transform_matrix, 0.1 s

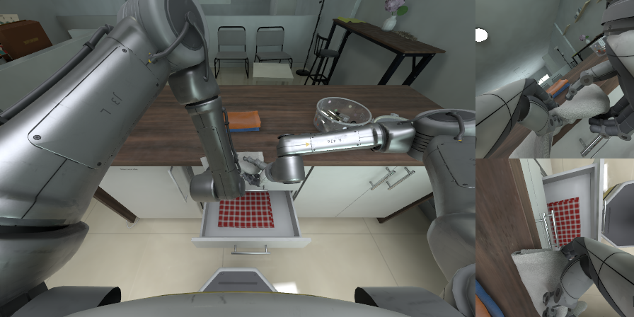R 551 -44 855, 70 68 -22, -16 -15 -98, 60, tips 12 13 134, 25 93 136, 6 85 136, -11 86 131. L 550 20 879, 51 -13 -85, -83 21 -52, 2, tips 17 -43 134, 26 -60 137, 7 -62 137, -12 -53 132. Base. Head 0 49. Camera 134 -2 1379, 66 0 -75, 0 -100 0
right matrix: 0.698 -0.160 0.698 0.551 -0.716 -0.154 0.681 -0.044 -0.001 -0.975 -0.222 0.855; gripper: 0.060; thumb: 0.012 0.013 0.134; index: 0.025 0.093 0.136; middle: 0.006 0.085 0.136; ring: -0.011 0.086 0.131
left matrix: -0.246 -0.826 0.507 0.550 -0.969 0.209 -0.130 0.020 0.001 -0.524 -0.852 0.879; gripper: 0.002; thumb: 0.017 -0.043 0.134; index: 0.026 -0.060 0.137; middle: 0.007 -0.062 0.137; ring: -0.012 -0.053 0.132
base: 0.000 0.000 0.000
head: 0.001 0.849

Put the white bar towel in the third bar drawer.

right matrix: 0.698 -0.160 0.698 0.552 -0.716 -0.154 0.681 -0.043 -0.001 -0.975 -0.222 0.856; gripper: 0.052; thumb: 0.013 0.017 0.134; index: 0.025 0.089 0.136; middle: 0.006 0.080 0.136; ring: -0.011 0.081 0.131
left matrix: -0.245 -0.826 0.507 0.550 -0.969 0.208 -0.129 0.020 0.001 -0.523 -0.852 0.879; gripper: 0.000; thumb: 0.022 -0.082 0.112; index: 0.020 -0.033 0.123; middle: 0.006 -0.046 0.129; ring: -0.011 -0.052 0.131
head: 0.002 0.849
